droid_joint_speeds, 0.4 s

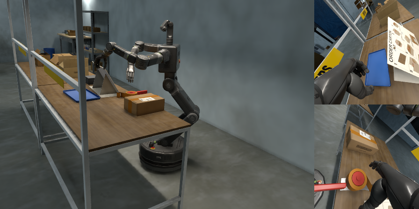R joints 97 -3 -104 93 104 -39 -16, 303 207 937, 0 0 -100, -26 97 0, 96, tips 15 -28 114, 21 121 114, 4 122 115, -13 122 112, -28 116 93. L joints 79 74 -60 96 84 -67 7, 515 408 1075, 7 -2 -100, -97 25 -7, 39, tips 15 -20 124, 21 -75 125, 4 -74 125, -12 -75 122, -27 -77 109. Torso joints 306. Base. Camera -352 2401 1491, 17 -93 -32, -98 -20 5

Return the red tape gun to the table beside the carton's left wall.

[-0.78, -0.32, 0.34, -0.56, -0.49, -0.46, -0.41, 0.00, 0.000, 0.000, 0.000, 0.000, 0.000, 0.000, 0.000, 0.000, 0.000, 0.000, 0.000, 0.000, 0.000, 0.000, 0.000, -0.28, 0.20, -0.07, -0.05, 0.29, 0.39, -0.52, 0.59, 0.000, 0.000, 0.000, 0.000, 0.000, 0.000, 0.000, 0.000, 0.000, 0.000, 0.000, 0.000, 0.000, 0.000, 0.000, -0.001, 0.000, 0.000, 0.000]
